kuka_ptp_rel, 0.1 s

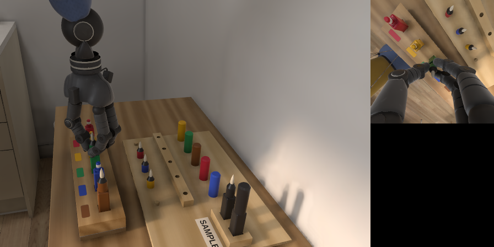R joints 129 15 -128 125 -48 18 -137, 590 -14 112, 0 0 -100, 87 -50 0, 4, tips 0 -16 178, 15 11 176, -15 10 178. Torso joints 590. Camera 718 -651 517, 11 87 -47, 99 -9 6

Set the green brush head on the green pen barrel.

GRIP(0.0)
